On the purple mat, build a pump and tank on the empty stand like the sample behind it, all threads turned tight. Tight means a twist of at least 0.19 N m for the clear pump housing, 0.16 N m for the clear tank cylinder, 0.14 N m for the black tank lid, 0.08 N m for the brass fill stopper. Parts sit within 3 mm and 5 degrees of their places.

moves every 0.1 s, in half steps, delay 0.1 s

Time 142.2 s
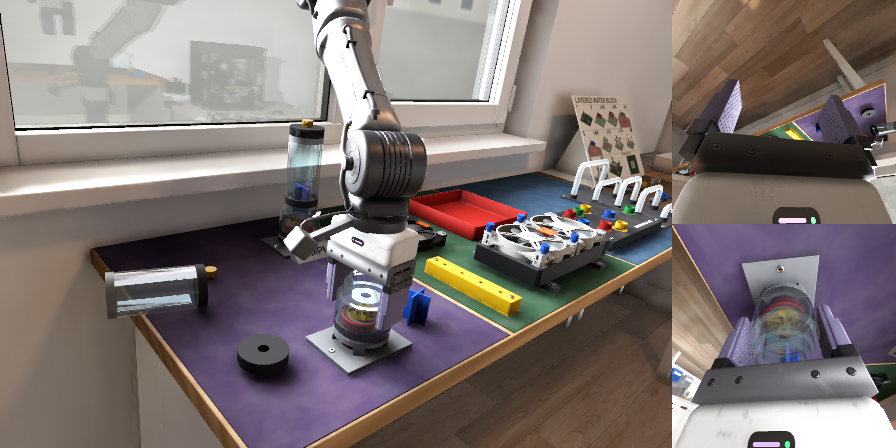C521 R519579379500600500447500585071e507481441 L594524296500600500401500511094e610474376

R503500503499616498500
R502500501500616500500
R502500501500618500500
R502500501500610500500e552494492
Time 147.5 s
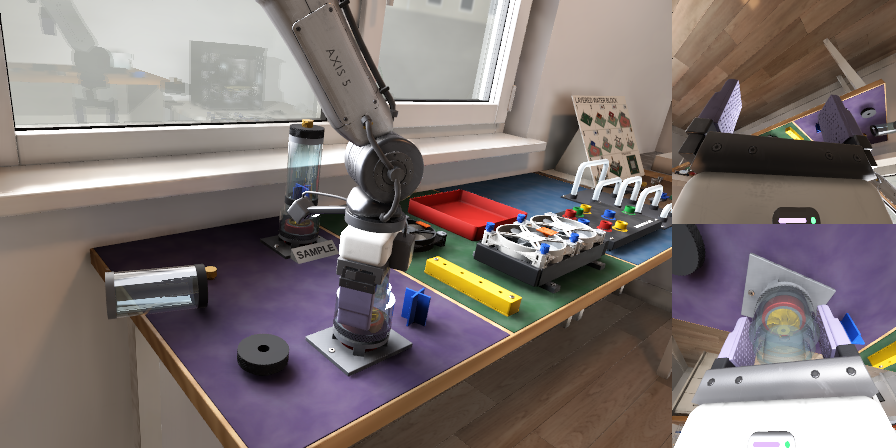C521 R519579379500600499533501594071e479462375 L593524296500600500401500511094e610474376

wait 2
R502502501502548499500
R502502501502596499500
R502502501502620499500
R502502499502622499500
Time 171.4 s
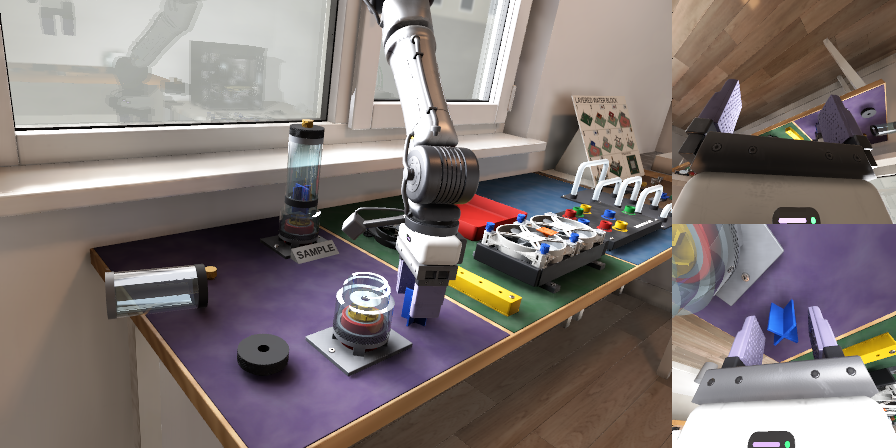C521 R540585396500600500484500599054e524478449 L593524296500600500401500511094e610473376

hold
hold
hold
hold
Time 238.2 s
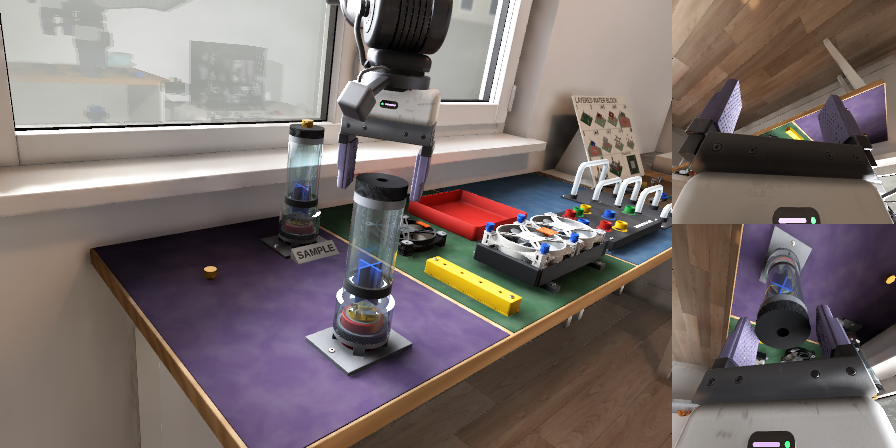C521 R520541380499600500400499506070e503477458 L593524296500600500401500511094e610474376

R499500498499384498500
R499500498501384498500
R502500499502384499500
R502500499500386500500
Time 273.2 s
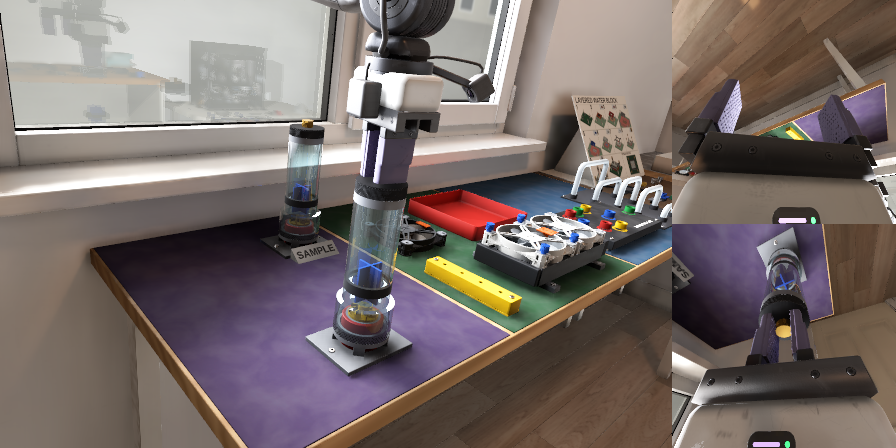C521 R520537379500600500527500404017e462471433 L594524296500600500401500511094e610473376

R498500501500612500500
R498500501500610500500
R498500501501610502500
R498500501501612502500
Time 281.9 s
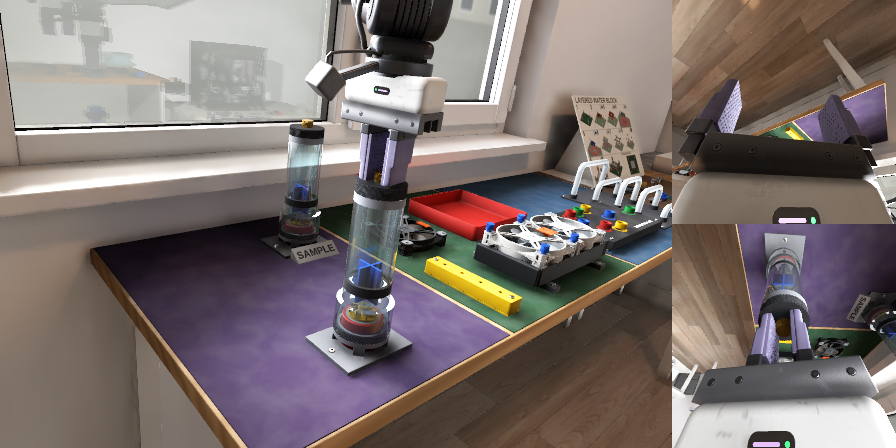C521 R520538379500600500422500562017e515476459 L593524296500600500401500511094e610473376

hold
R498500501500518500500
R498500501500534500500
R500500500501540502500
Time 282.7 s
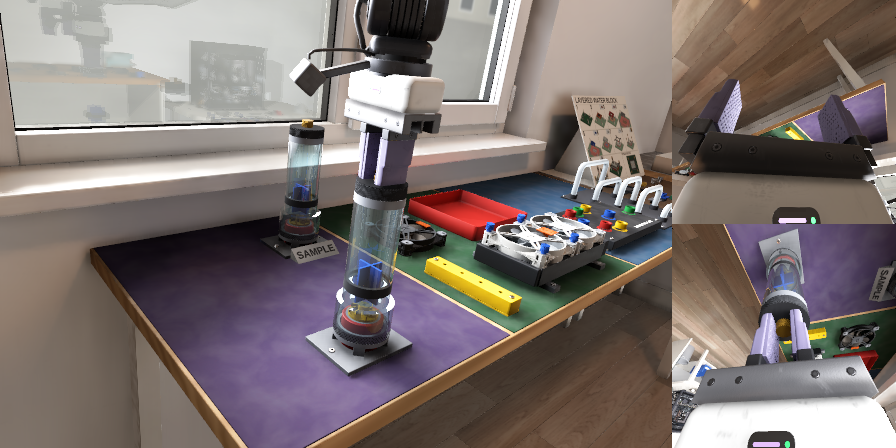C521 R520538379500600500446500584018e525475459 L593524296500600500401500511094e610473376

R500500500500516500500
R500500500500510500500
R498500501500508500500
hold
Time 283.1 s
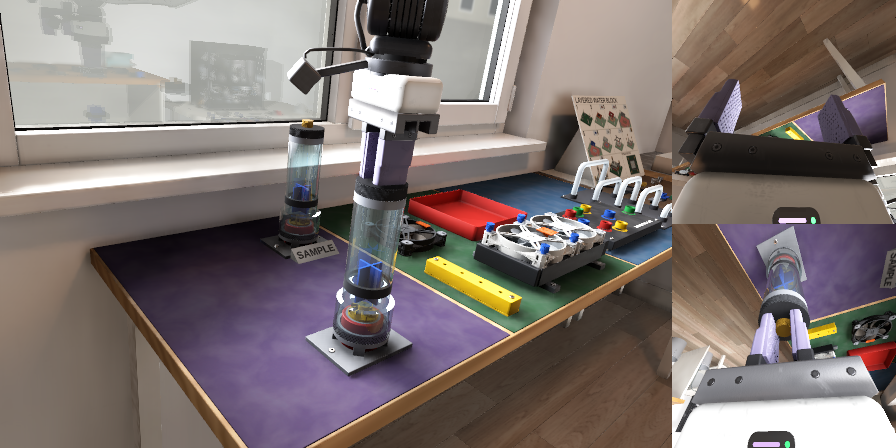C521 R520538379500600500455500589017e528474459 L593524296500600500401500511094e610473376

hold
hold
R500500500500500500513
hold
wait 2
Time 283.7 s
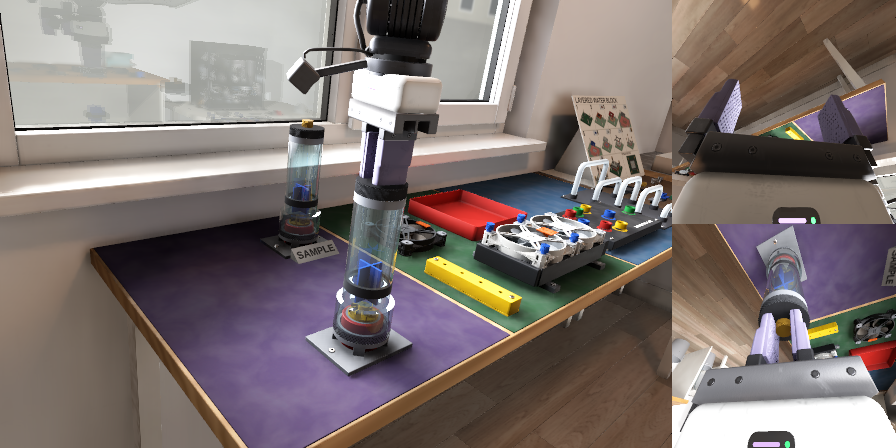C521 R520538379500600500455500590020e528474459 L593524296500600500401500511094e610473376

hold
hold
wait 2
R501472502500500500540e474504509
R501444510500500500540e467500522
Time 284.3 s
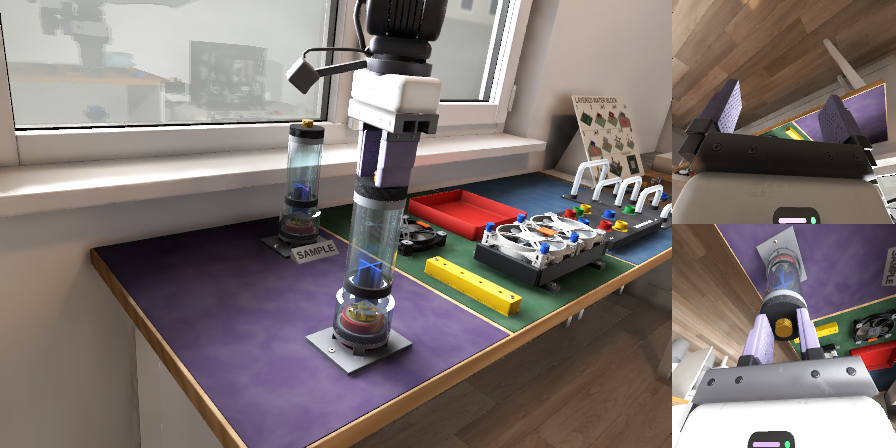C521 R520537379500600500456500590030e526474459 L593524296500600500401500511094e610473376

R500442539501500502540e484484546
R508456566500500500540e502468568
R510474582500500500540e505460578
R508486576500500500540
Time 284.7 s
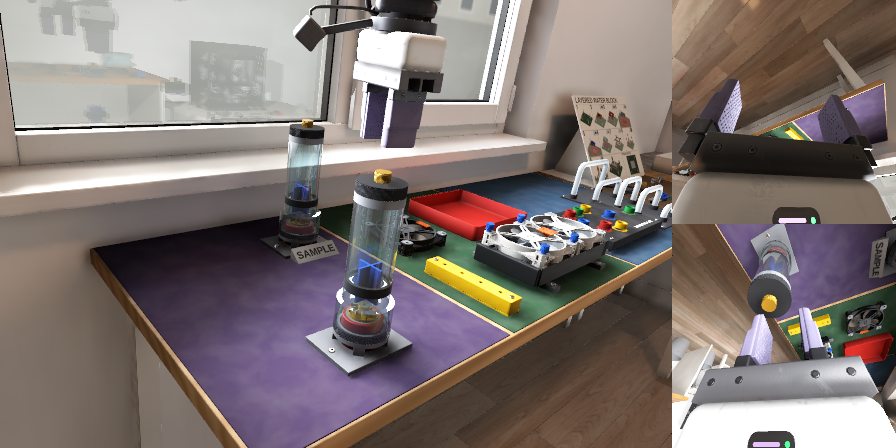C521 R521526389500600500456500590044e524469472 L593524296500600500401500511094e610474376

R506492561500500500540
R505494540500500500537
R501498520
R502500506
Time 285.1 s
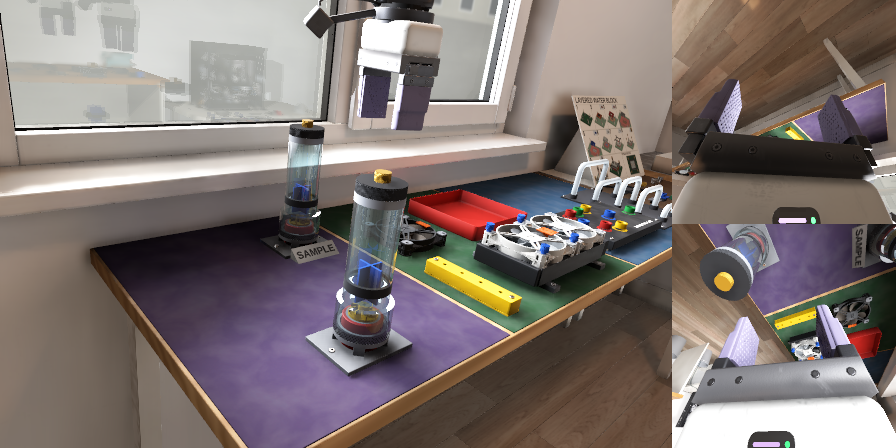C521 R522524400500600500456500590076e525463481 L593524296500600500401500511094e610474376

hold
R500500500
hold
hold
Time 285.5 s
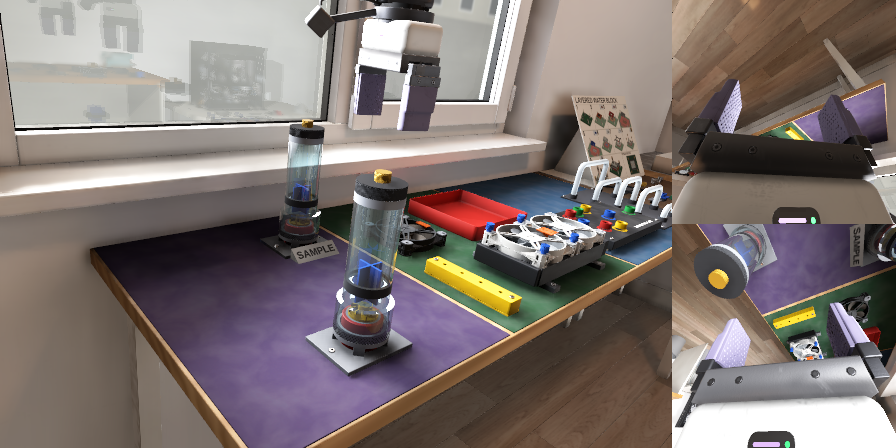C521 R522525400500600500456500590094e525463481 L593524296500600500401500511094e610474376

hold
hold
hold
hold
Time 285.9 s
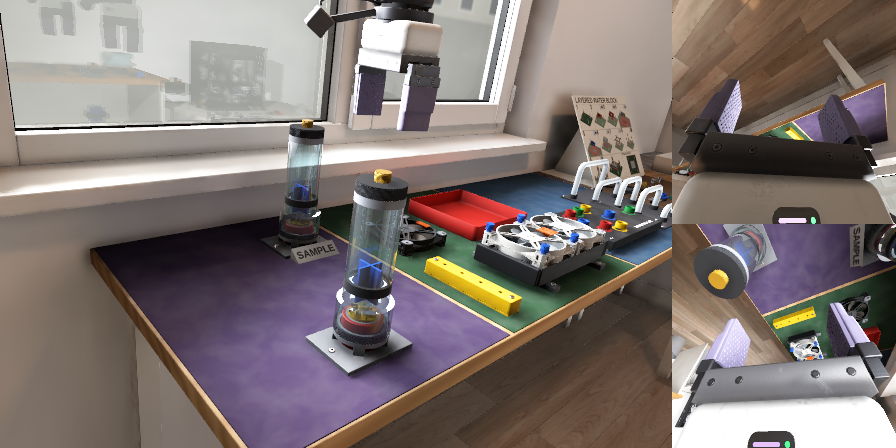C521 R522525400500600500456500590094e525463481 L593524296500600500401500511094e610474376

hold
hold
hold
hold
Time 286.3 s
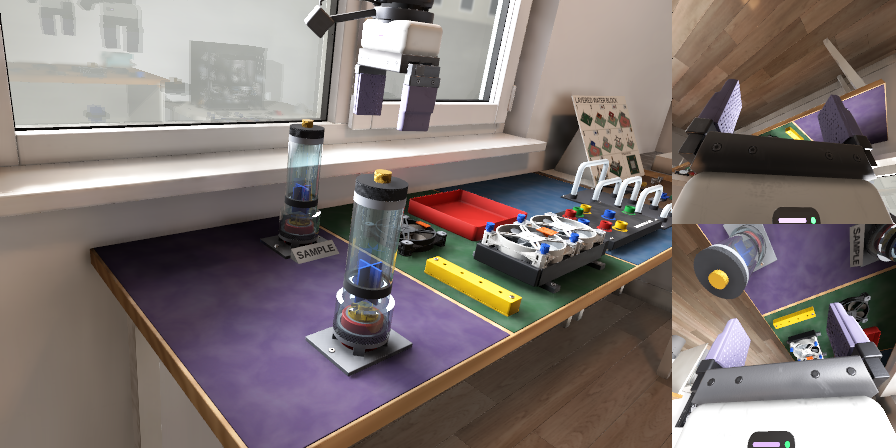C521 R522525400500600500456500590094e525463481 L593524296500600500401500511094e610474376

done
